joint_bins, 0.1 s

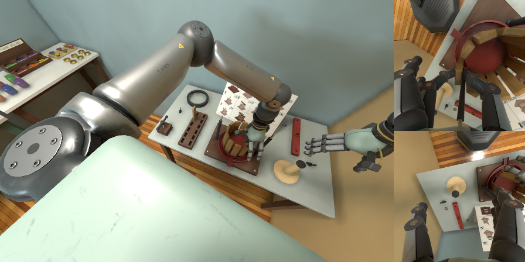R joints 131 44 -132 112 -69 22 62, 497 -275 370, -1 0 -100, 0 100 0, 126, tips 0 -75 145, 23 74 147, 0 74 147, -23 74 147. L joints 97 4 -116 86 -62 14 31, 497 -29 205, -8 -6 -99, 79 61 -10, 5, tips 0 12 144, 23 -77 145, 0 -11 146, -23 -78 145. Torso joints 846. Base. Camera 115 34 798, 45 28 -85, 52 -85 0

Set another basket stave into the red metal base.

128 128 128 128 128 128 128 255 128 128 128 128 128 128 128 128 128 128 128 128 127 128 127 127 129 127 127 0 128 128 128 128 128 128 128 128 128 128 128 128 128 128 128 128
